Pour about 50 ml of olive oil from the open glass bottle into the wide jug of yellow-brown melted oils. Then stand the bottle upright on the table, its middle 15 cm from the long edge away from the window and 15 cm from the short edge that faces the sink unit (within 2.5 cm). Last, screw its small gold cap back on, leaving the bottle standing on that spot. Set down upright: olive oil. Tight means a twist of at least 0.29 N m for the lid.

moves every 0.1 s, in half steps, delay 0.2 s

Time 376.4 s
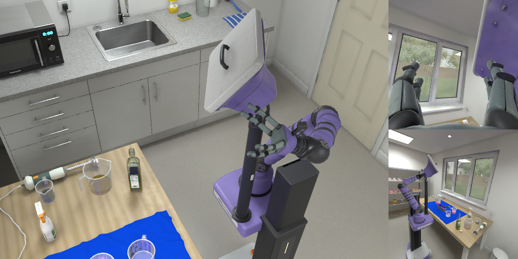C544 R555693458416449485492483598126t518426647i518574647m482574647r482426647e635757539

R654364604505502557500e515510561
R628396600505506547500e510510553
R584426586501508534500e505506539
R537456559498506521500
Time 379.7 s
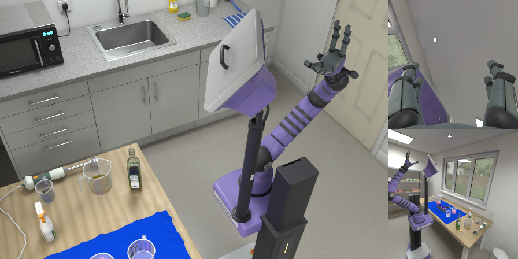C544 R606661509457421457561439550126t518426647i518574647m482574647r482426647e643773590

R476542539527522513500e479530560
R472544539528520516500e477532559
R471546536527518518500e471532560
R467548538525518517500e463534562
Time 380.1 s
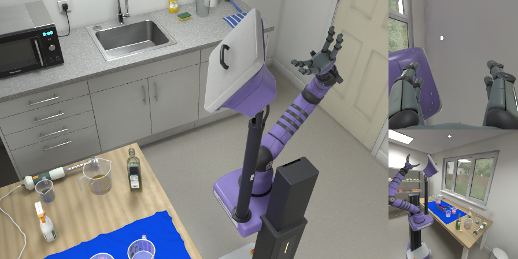C544 R601670518456426449574438527126t518426647i518574647m482574647r482426647e640780603

R445558545522518510500e454536565
R393580556516516484500e438538571
R348606554507514450500e429530566
R338634540506514430500e430524554
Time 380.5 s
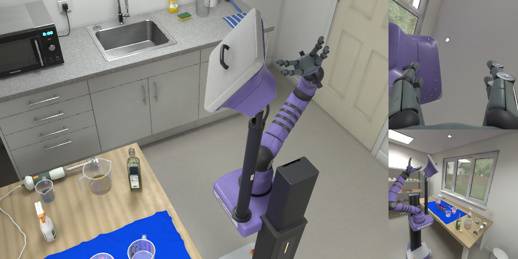C544 R592682527457431441583444505126t518426647i518574647m482574647r482426647e633788617

R354658527513514424500e431520545
R374682519521510422500e432522541
R397704513530508424500e429520534
R412704501540516430500e443496517
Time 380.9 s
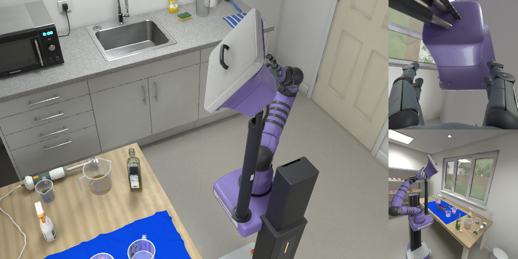C544 R558712537427462443550414493126t518426647i518574647m482574647r482426647e618795630

R413630490538534458500e488442475
R414534481531548494500e535402437
R417486476529548515500e551392414
R416480477527542521500e546396403
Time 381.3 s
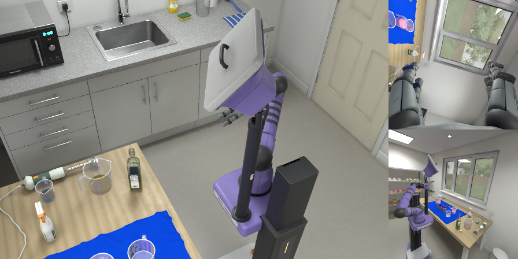C544 R536753538413513453503406467126t518426647i518574647m482574647r482426647e607793633

R414486478529538522500e534404400
R415494476530532520500e520412395
R413502475532526517500e509420393
R411512479533522515500e497426394
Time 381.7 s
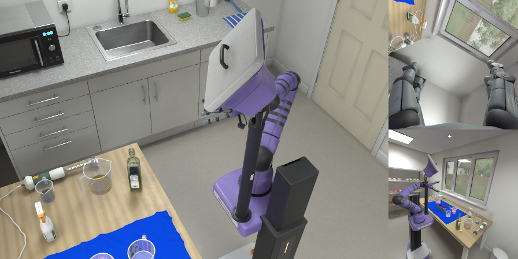C544 R517751535401509486500416446126t518426647i518574647m482574647r482426647e616770613

R409526482534518511500e483434397
R409538485534512506500e472442399
R409550489534510503500e461450404
R411562496533506498500e450458409
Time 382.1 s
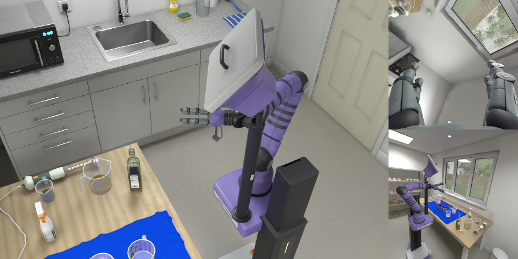C544 R497753531400500505497432427126t518426647i518574647m482574647r482426647e615754589

R412574501532504495500e443464416
R418584507530502491500e435470425
R423594514526500486500e429478433
R429600522524500482500e426484441
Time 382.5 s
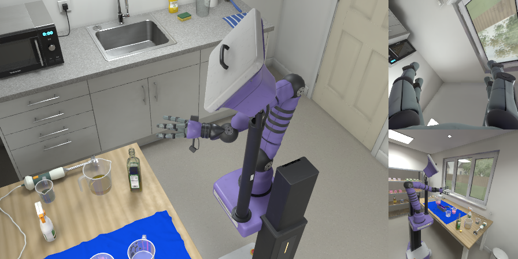C544 R476767530401498511491453412126t518426647i518574647m482574647r482426647e604744569

R438606531523500480500e425490450
R448612535520498477500
R455614538517498478500
R465614541514498476500
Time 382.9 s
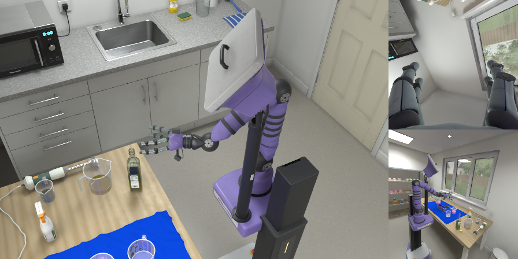C544 R460790535401509512486473405126t518426647i518574647m482574647r482426647e588740555

R474614545512498475500
R485612548511498473500
R492610548508500474500
R498604547505500475500
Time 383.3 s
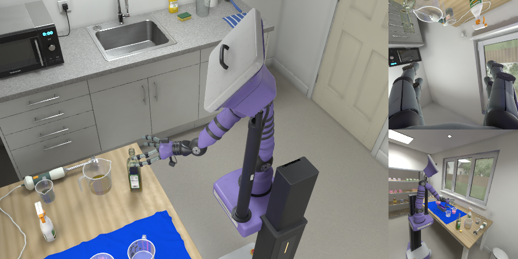C544 R452816544404526512484487402126t518426647i518574647m482574647r482426647e570741549

R505598542505500475500e440516507
R511590541504500476500e446518512
R516586540501500477500e450518510
R520578535500500478500e454518508
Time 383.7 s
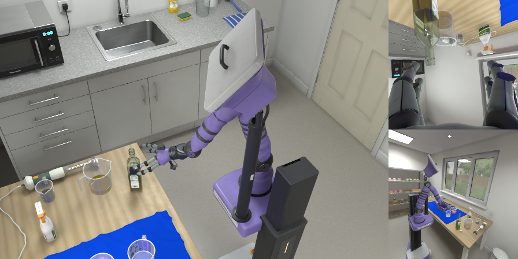C544 R452841554411544513483495402126t518426647i518574647m482574647r482426647e555745548

R519570532501500481500
R522562529500500483500
R522554525498500484500
R520546521499500487500
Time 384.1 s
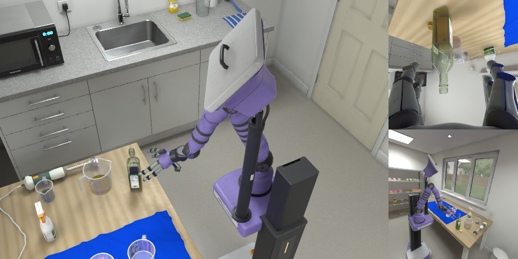C544 R456859563419557513483498402126t518426647i518574647m482574647r482426647e544749550

R518538517501500488500
R514530512499500490500
R510522509500502493500
R507514507
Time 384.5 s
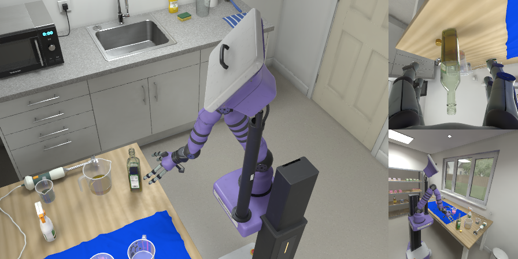C544 R461870567426565513483500402126t518426647i518574647m482574647r482426647e538752553

R503506502499500497500
hold
hold
R500500500
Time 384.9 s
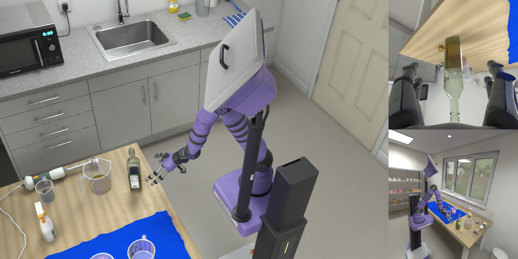C544 R462874569428568513482500402126t518426647i518574647m482574647r482426647e536753554

hold
R496502502501498503500t500503500i500498500m500498500r500502500
R489508505499492504500t500506502i500491503m500491503r500509503
R479514510500486507500t500501500i500499500m500499500r500501500
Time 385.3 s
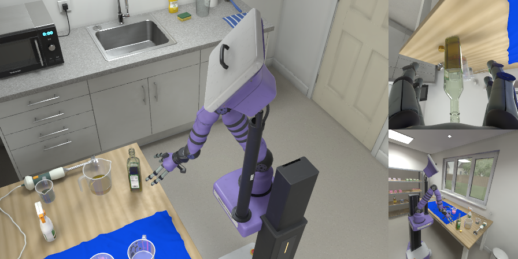C544 R462874569428568513482500402126t518426647i518574647m482574647r482426647e536753554

R470520516502482508500t500504499i500497499m500497499r500503499
R464524517501478510500t500507499i500494499m500494499r500506499
R461528519498474513500t500510499i500490499m500490499r500510499
R453530519499476512500t500510500i500489500m500489500r500511500e453548545
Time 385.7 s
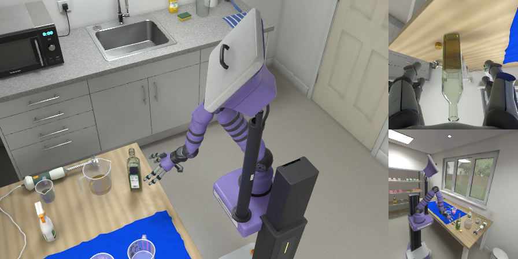C544 R457877571423564505493500400121t518431647i518569647m482569647r482431647e530757559

R444526511501482510500t500508500i500490500m500490500r500510500
R446518502501490506500t500506500i500496500m500496500r500504500
R457512500t500505500i500496500m500496500r500504500
R466508497t500506500i500496500m500496500r500504500
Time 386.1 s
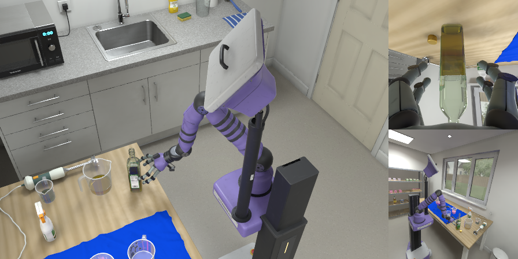C544 R445883574419558493509500400096t518443647i518556647m482556647r482444647e520767568

R475506495t500499500
R482504498t500501500i500496500m500496500r500504500
Rt500501500
R498500499t500504500i500494500m500494500r500506500
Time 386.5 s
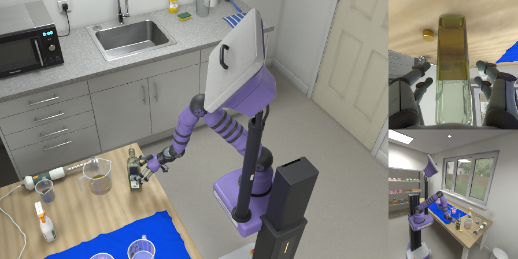C544 R438885573419558492510500400089t518447647i518552647m482552647r482448647e516771569

Rt500499500i500500499m500500499r500500499
Rt500504500i500495500m500495500r500505500
Rt500509500i500491500m500491500r500509500
Rt500512500i500488500m500488500r500512500
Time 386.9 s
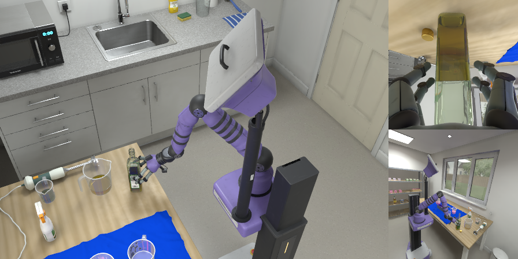C544 R438885573419558492510500400084t518449647i518548647m482548647r482452647e516771568

Rt500510500i500488500m500488500r500512500
Rt500507500i500488500m500488500r500512500
Rt500510500i500494500m500494500r500499500
Rt500503499i500494499m500494499r500506499
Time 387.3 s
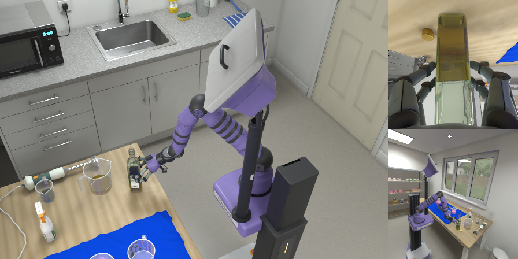C544 R438885573419558492510500400060t518461647i518537647m482537647r482462647e516771568

Rt500513497i500479495m500480495r500522495
Rt500523494i500465489m500466489r500537489
Rt500527493i500461486m500461486r500541486
hold
hold
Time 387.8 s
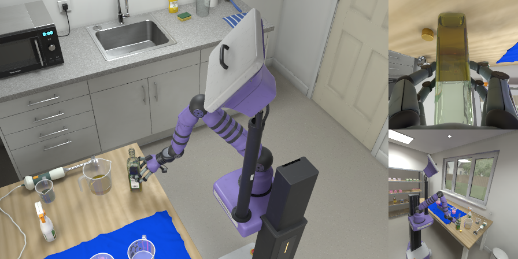C544 R437885573419558492510500400055t518464646i518535646m482534646r482464646e516771568

R502484501i500461486
R499468502
R493448507506500502500
R488440514515500503500
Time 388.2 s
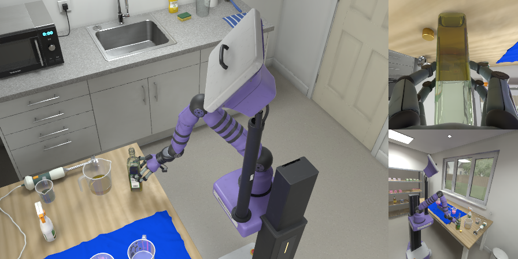C544 R438884574419558492510500400055t519465646i518535646m482534646r482464646e517770568

R478452522523502501500
R469472528529504500500
R466486533533504501500
R466492533535504502500
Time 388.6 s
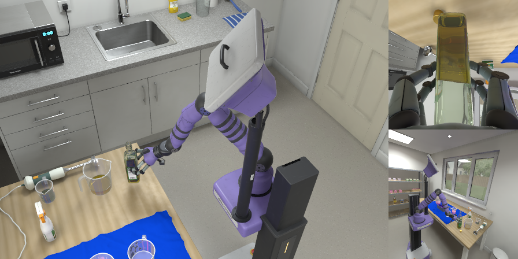C544 R434874578419558501509513401054t519465646i518535646m482534646r482464646e522764564

R467492531533506501500
R467492531533506501500
R468492534536504500500
R468492534536504500500
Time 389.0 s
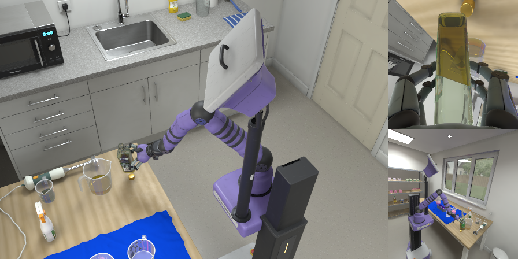C544 R426873586419556518506538408054t519465646i518535646m482535646r482464646e518767554

R468492534535504502500
R468492534535504502500
R468492534535506502500
R467492531535506502500
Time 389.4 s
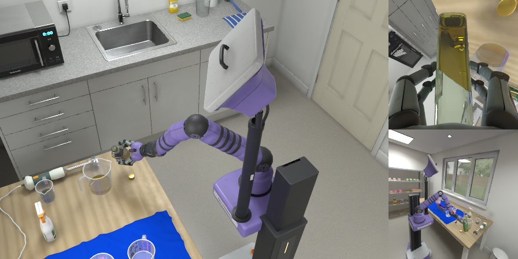C544 R418872594420549534504561421054t519465646i518535646m482535646r482464646e511775542

R467494531535504502500
R468494534535504502500
R468492536536506500500
R467492535536506500500
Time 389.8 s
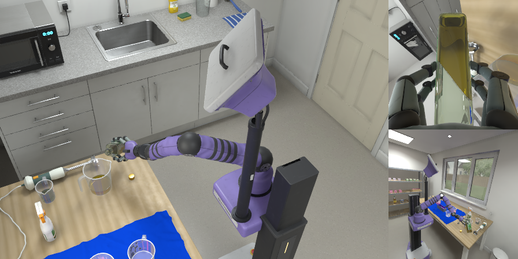C544 R411871600421540546501577436054t519465646i518535646m482535646r482464646e505788530

R468494534535504502500
R469494535535504502500
R469492535533504501500
R472494531533504501500
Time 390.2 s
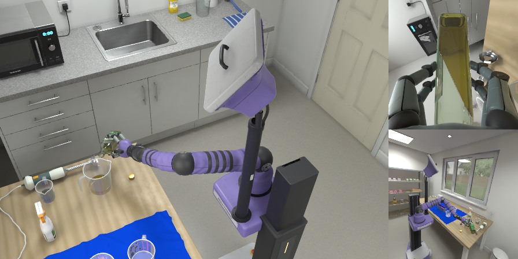C544 R403870610423525559500592461054t519465646i518535646m482535646r482464646e500808521

R479494527528504502500
R485496519521502502500t500528491i500459485m500459485r500541485
R487494515516502501500
R491496513512502501500e497544508
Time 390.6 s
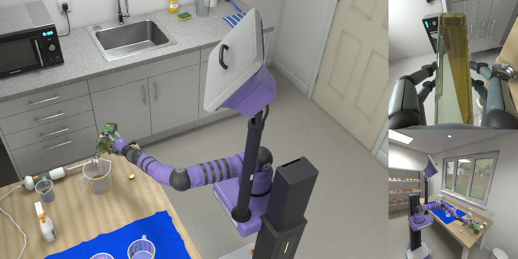C544 R397869616425512565499598481054t519465646i518535646m482535646r482464646e497830518

R497496505507500500500e501518503
R502496501e499506502
R502496501502500501500e499502502
hold
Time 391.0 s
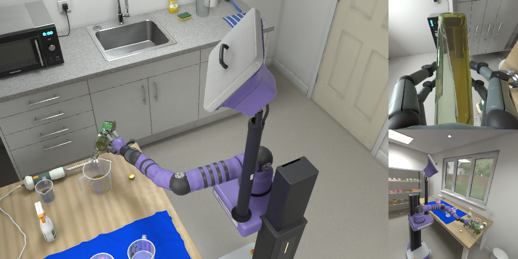C544 R395868618425507566499599488054t519465646i518536646m482535646r482464646e497838519

hold
R503496499
hold
hold
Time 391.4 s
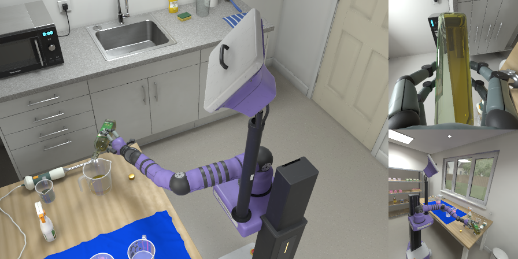C544 R395868618425507566499599488054t519465646i518536646m482535646r482464646e497838519

R504494498
hold
hold
hold
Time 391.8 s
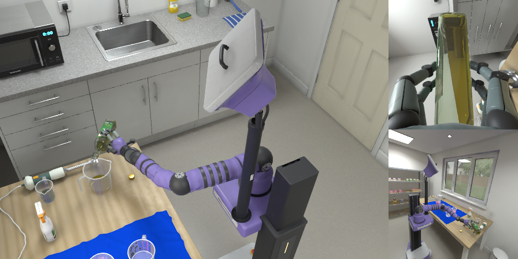C544 R395868618425507566499599488054t519465646i518536646m482535646r482464646e497838519

hold
hold
hold
hold
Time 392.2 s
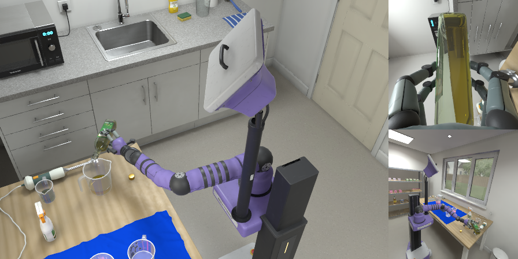C544 R395868618425507566499599488054t519465646i518536646m482535646r482464646e497838519

hold
hold
hold
hold
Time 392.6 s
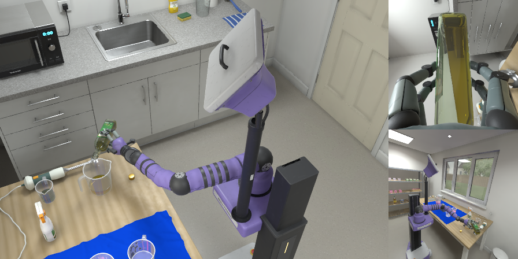C544 R395868618425507566499599488054t519465646i518536646m482535646r482464646e497838519

hold
hold
hold
hold
